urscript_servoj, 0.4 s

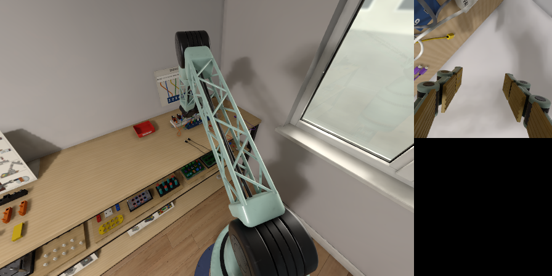R joints 18 61 93 -109 69 31, 870 -583 144, 13 -97 -19, 58 -8 81, 75. Torso joints 166. Base. Camera 47 160 752, 59 -44 -68, -60 -80 0
servoj([0.3096, 1.0733, 1.6259, -1.8982, 1.2072, 0.5477])
rq_move(147)
set_torso([0.166])
set_base([0.000, 0.000, 0.0000])

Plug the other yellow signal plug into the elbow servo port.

servoj([0.4455, 1.0136, 1.8286, -2.3864, 1.0738, 0.1112])
